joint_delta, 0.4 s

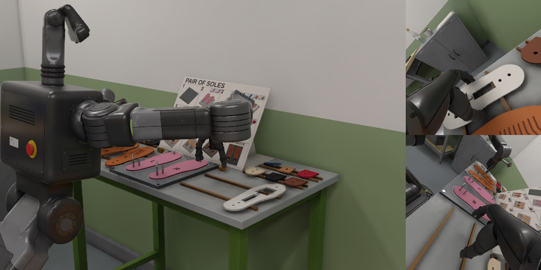R joints 109 64 -104 104 125 -62 -60, 442 -227 84, 3 1 -100, 1 100 1, 90, tips 15 -6 124, 24 100 125, 6 99 125, -10 40 66, -21 39 59. L joints 84 64 -85 112 56 -113 133, 434 406 18, 0 0 -100, 0 -100 0, 74, tips 15 -3 124, 24 -91 126, 7 -93 125, -10 -40 60, -21 -39 54. Torso joints 217. Base. Camera -690 -1274 582, 70 67 -26, 69 -72 -1

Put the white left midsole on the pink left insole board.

R497584498415531396359499t500500500i500500500m500500500r500500500l500500500 L603507462519551473470486t501479499i499510500m500510499r500499497l500499498 B500500500
